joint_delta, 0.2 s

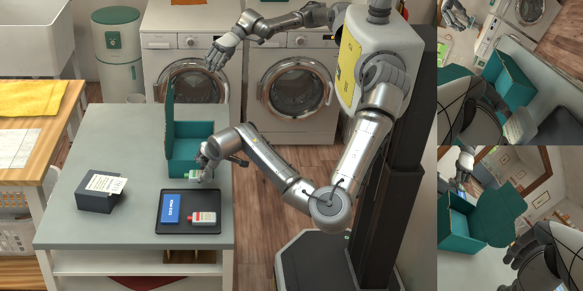R joints 1 72 -10 137 56 -39 1, 536 -313 208, 42 10 -90, 59 72 36, 32, tips 15 27 134, 25 75 135, 7 75 135, -11 75 131. L joints 28 51 -35 120 67 -60 -45, 588 186 91, 41 -1 -91, 2 100 0, 25, tips 14 -20 134, 17 -76 135, 7 -47 70, -11 -45 63. Torso joints 826. Base. Camera 565 1401 1084, -2 -81 -59, -100 2 0

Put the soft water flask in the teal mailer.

R499500501500500501500501t500500500i500500500m500500500r500501500 L548456491500475458550485t501478495i502523493m500499498r500499498 B500500500
